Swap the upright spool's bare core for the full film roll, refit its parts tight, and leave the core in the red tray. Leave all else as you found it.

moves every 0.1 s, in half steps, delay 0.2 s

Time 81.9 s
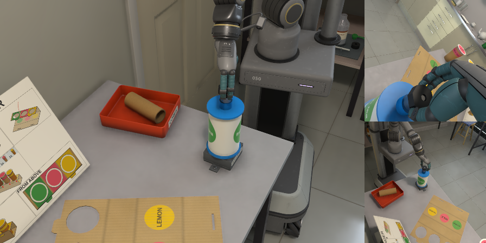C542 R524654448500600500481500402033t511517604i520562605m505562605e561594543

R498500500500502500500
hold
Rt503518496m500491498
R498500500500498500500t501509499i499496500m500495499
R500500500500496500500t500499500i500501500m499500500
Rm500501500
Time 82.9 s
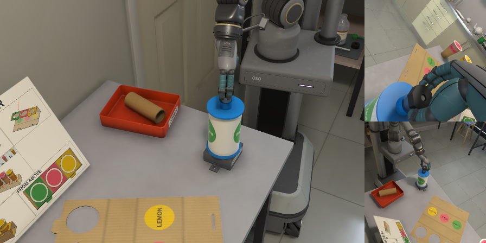C542 R524654448500600500478499402037t511515604i520564605m505564606e562594543

R524500456502496500500t501487500i500511500m500511500
R529500443500488500500t502490500i500508500
R516502432500484500500t504495500
R484502439498484500500t504500500e446532457
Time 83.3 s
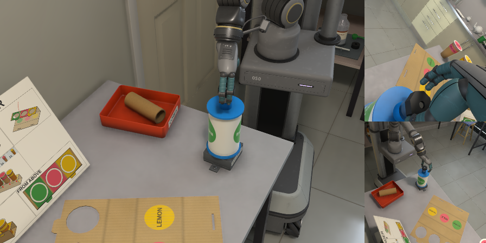C542 R524653445500600500478500403057t510502604i520572605m505572606e560595541

R454502458498484500500t501504500
R441500491498484500500t497506500
R440502526500482500500t493506501
R459502554500482500500t488503501
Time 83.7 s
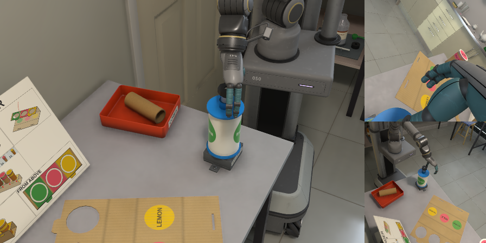C542 R524653435500600500487500401066t525497604i520575605m505576606e552600534

R488506571500480500500t486493500
R524508564500480500500t483481500
R554510543502480500500t482469501
R567514510502480500500t489459501
